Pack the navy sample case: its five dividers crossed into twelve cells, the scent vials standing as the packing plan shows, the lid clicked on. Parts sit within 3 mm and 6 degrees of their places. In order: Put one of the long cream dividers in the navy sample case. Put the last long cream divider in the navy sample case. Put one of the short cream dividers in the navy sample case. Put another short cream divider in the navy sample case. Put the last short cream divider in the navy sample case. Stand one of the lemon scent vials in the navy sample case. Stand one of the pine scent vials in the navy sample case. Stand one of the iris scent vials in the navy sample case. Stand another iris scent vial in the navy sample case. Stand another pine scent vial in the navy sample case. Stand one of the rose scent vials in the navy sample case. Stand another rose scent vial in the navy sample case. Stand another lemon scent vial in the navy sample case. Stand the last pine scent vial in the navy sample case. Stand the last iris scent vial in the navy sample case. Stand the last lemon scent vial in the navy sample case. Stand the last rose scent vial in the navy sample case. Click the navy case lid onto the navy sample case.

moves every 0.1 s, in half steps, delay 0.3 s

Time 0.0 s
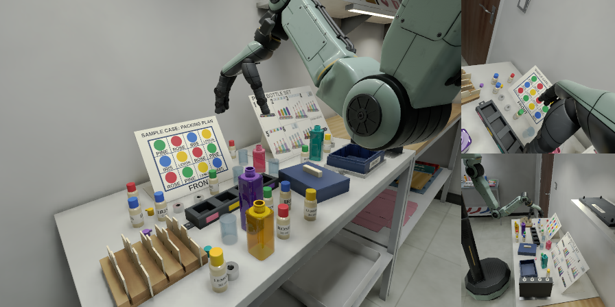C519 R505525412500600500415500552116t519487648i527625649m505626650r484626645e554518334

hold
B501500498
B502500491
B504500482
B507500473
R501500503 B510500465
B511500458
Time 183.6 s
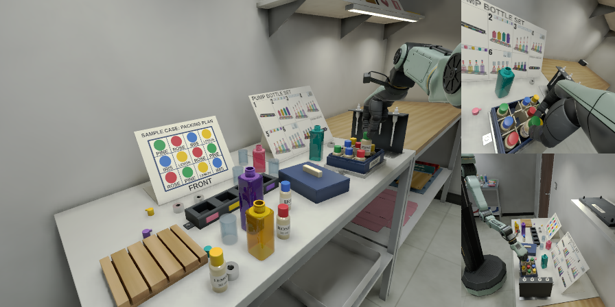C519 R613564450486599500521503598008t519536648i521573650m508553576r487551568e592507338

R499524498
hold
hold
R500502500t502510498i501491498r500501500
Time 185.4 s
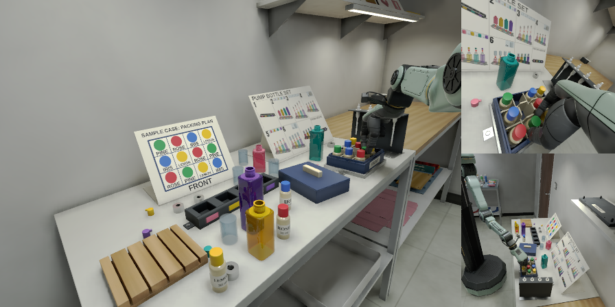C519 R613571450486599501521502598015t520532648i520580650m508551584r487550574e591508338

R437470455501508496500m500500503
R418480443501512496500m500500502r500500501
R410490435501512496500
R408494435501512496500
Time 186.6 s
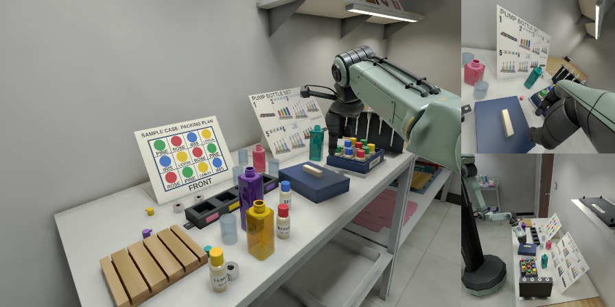C519 R563559415498600507544495590016t520532648i520581650m508552589r487548580e570524300

R409500437500512494500
R409502437498512494500
R420510444497510497500
R438518457497508499500
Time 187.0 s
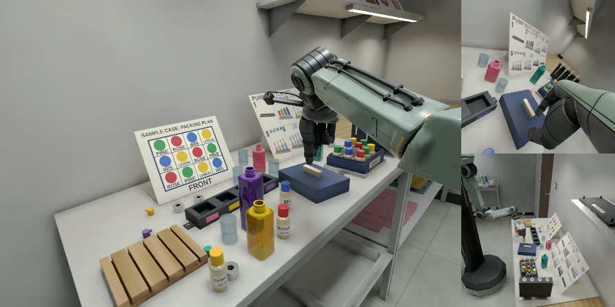C519 R544559401503600508553491584016t520532648i520581650m508552589r487548580e568525294

R464528477497506499500
R487532492
R497522499
R500508500
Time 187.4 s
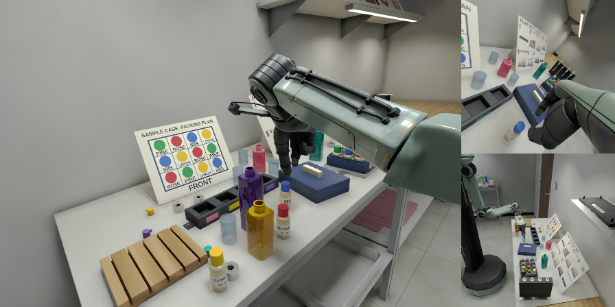C519 R533562393505600508558490581016t520532648i520581650m508552589r487548580e565525293

hold
hold
R494510506t500497500i500503500
R490520512
R491524512500498500500
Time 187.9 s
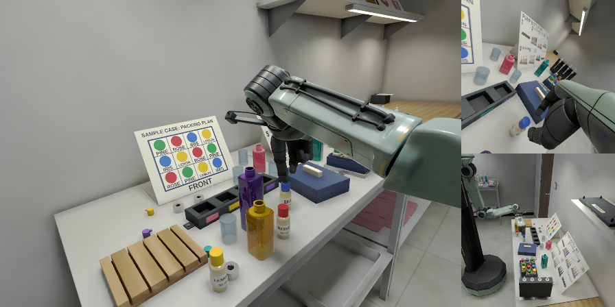C519 R532565393505600507558491581016t520532648i520581650m508552589r487548580e565525293

R495526508
R498524505
R501522502
R501512502
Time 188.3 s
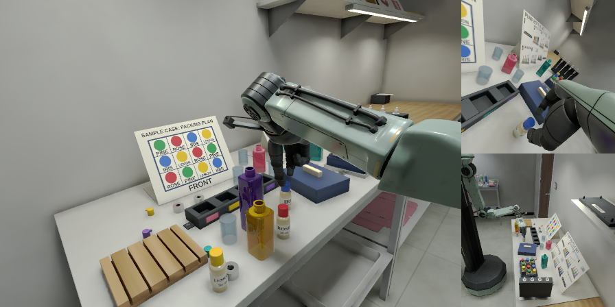C519 R530570395505600507557491582020t520529648i520583650m508553589r487548580e564525294

hold
R500500500
hold
Rt500502500
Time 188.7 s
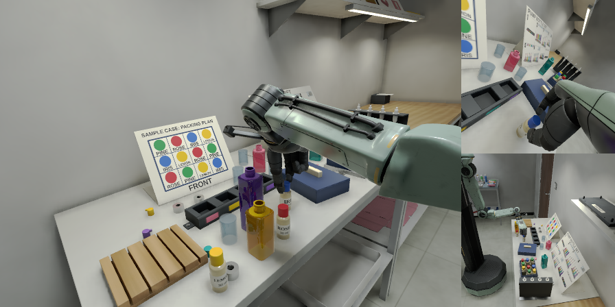C519 R531573395505600507557491582020t520529648i520583650m508553589r487548580e564525295

Rt500505500i500497500
hold
Rt500504500i500497500
Rt500503500i500497500
Rt500503500i500497500
Rt500503500i500497500
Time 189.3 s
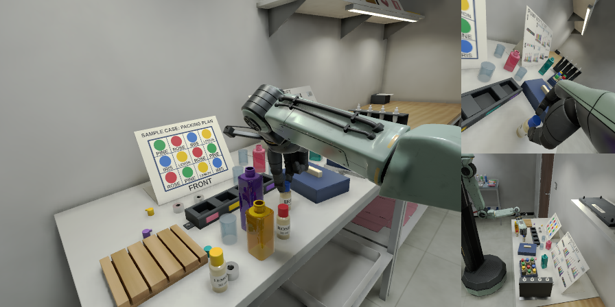C519 R531573395505600507557491582015t520534648i520581650m508553589r487548580e564525294

Rt499503500i500496500
Rt499503500
Rt500501500i500499500
Rt501505498i501495498m500500498r500500498
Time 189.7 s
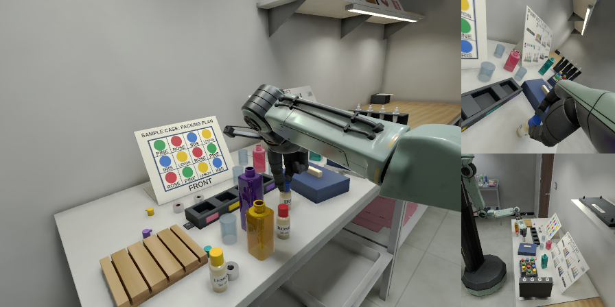C519 R531573395505600507557491582009t519537649i521577650m508553589r487548580e564525294

Rt501510497i501490497m500500496r500500496
R500496500t501511497i501489497
R500480500t501511497m500500496r500500496
R503460503m500500496r500500497
R520450514500498500500m500500496r500500497
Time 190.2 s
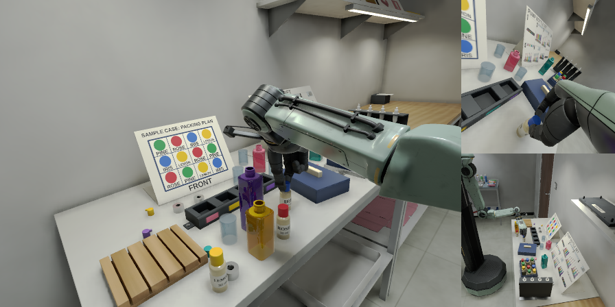C519 R531573395505600507557491582007t520538648i521576649m508553586r487548576e564525294

R537446527500496500500t501511497m500500496r500501497
R557446541500494500500
R572448553500492500500m500500496r500501497
R580454556500492500500
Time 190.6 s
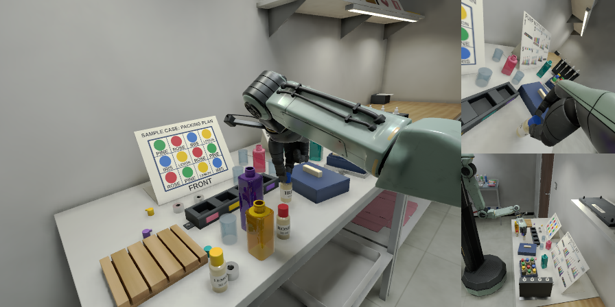C519 R535563398505600507556491583007t520538648i521576649m508553581r487549572e565525296

R582460557500492500500m500501497r500501497
R585466559502492499500
R588474560501492497500
R588480560501492497500r500501499
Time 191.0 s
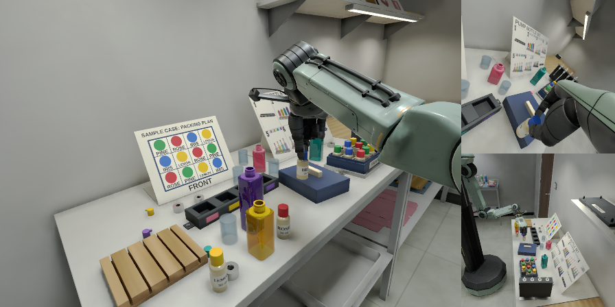C519 R552553411503600507550492586007t520538648i521576649m508553577r487550569e566524301

R588484560502492499500
R588488560502492499500
R588488562502492499500
R588490562502492499500
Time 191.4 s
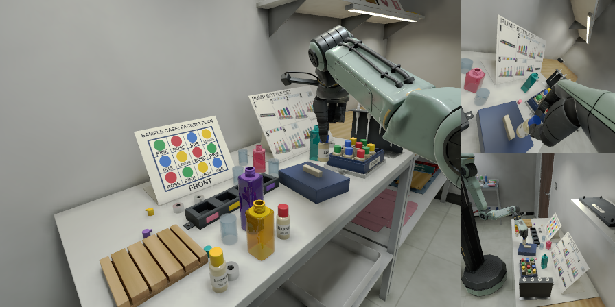C519 R569548422504600507545492589008t520538648i521576649m508554576r487551567e570522310

R588492562502492499500
R588492560502492499500
R588492560502492499500
R588492562502492499500
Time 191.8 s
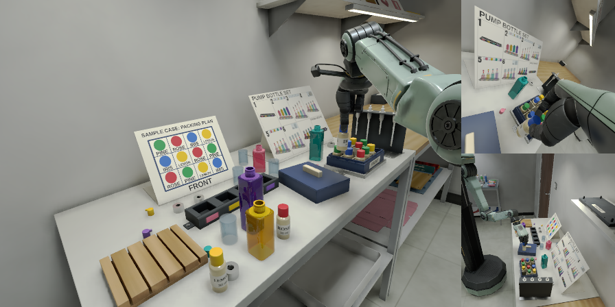C519 R589546436503600507539492592008t520538648i521576649m508554576r487551567e576518322

R588494562502492499500
R588500562502492499500
R585508559502494499500
R570520547502494499500
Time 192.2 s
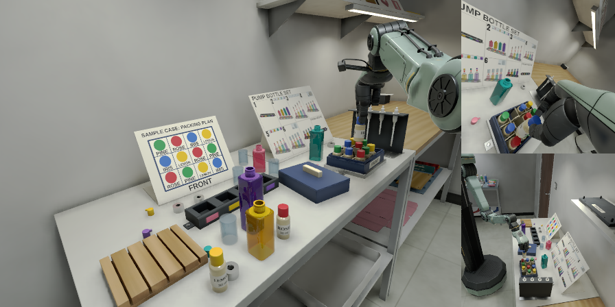C519 R608544449503600508533492594008t520538648i521576649m508554576r487551567e585510335

R549532535502496499500
R524542519502498499500
R504542505
R495530498
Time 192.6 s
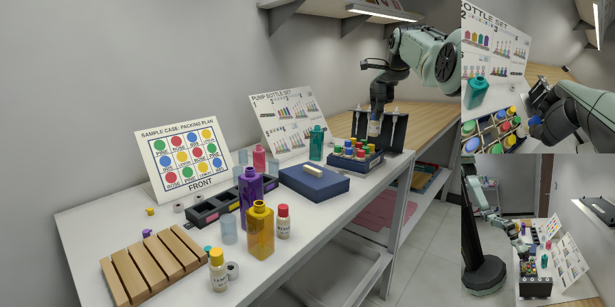C519 R626547461502600508528492596008t520539648i521576649m508554576r487551567e594501346

hold
hold
R498500501
R498502501
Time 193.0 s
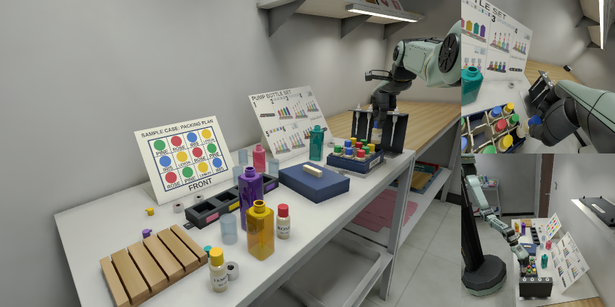C519 R628554463502600508527491596008t520539648i521576649m508554576r487551567e595501346

R498514501
R500528500499500498500
R500544500
R500552500
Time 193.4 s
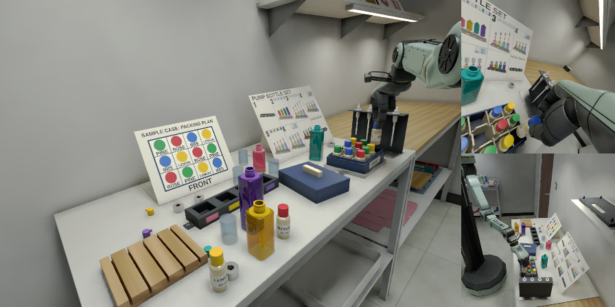C519 R628555463502600509527491596008t520539648i521576649m508554576r487551567e595501346

R500554500
R500548500
R500538500
R500526500
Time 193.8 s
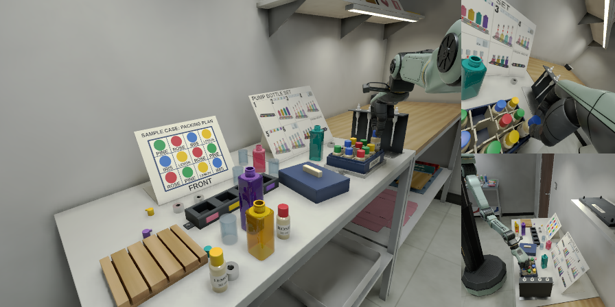C519 R628565463503600508527492596008t520539648i521576649m508554576r487551567e595500347

R499512498
R499504498
hold
hold
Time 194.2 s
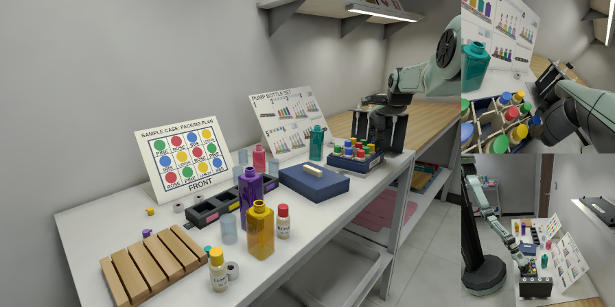C519 R628572463503600508527491596008t520539648i521576649m508554576r487551567e595499348

Rt501506499i501495499
Rt500499500i500499500
Ri500501500
Rt500499500
Ri500501500
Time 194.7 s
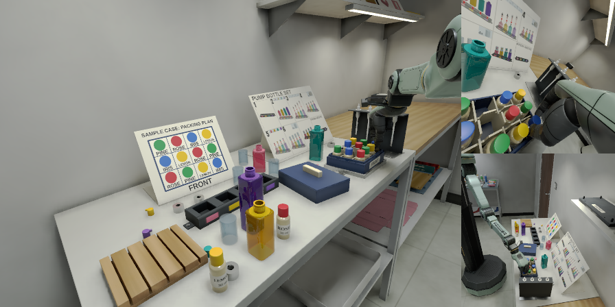C519 R628572463503600508527491596008t520538648i521577650m508554576r487551567e595499348

Rt500499500i500501500
Rt500498500
hold
Rt500498500m500500502r500499502
Rt500498500m500498505r500499506
R500488500t500498500i500501500m500497506r500497508
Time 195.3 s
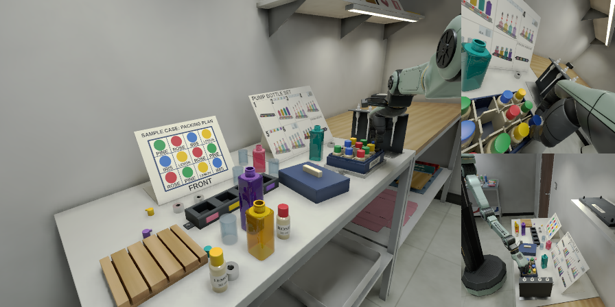C519 R628573463503600508527491596012t519535648i521579650m508554576r487551567e595499348

R500468500t500498500m500501506r500498508
R491456493m500500505r500499506
R476454481
R457462464498500501500m500500503r500500502
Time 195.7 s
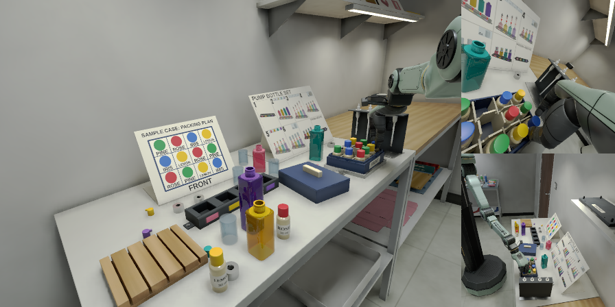C519 R628570463503600508527491596014t519533648i521580650m508552582r487548576e595500347

R440468452m500500503
R430476442
R424482438496500501500m500500503
R420486433
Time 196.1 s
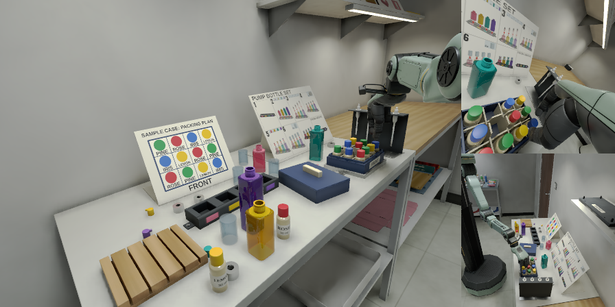C519 R619560456503600508527491596015t519532648i521580650m508552587r487548579e589508338

R420488431496498499500
R420490431496498499500
R418490432
R416492433494500502500
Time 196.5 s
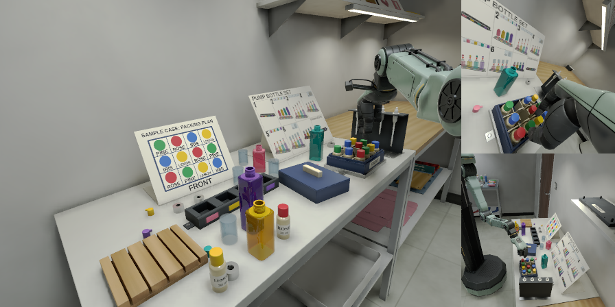C519 R602557441504600507527492596015t519532648i521580650m508552590r487548579e581517323

R418492432
R418492432
R417492430496500499500
R417492430
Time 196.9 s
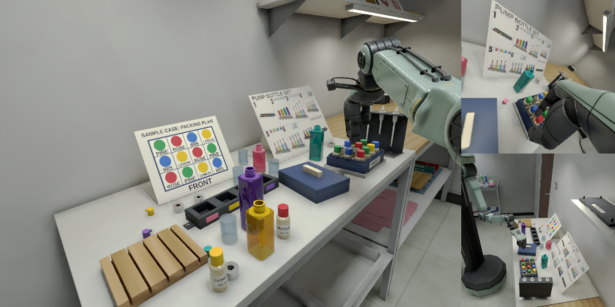C519 R584554426503600505527494596015t519532648i521580650m508552590r487548579e574522310

R418494432496498501500
R418494432494498502500
R417494430
R418492432496500501500
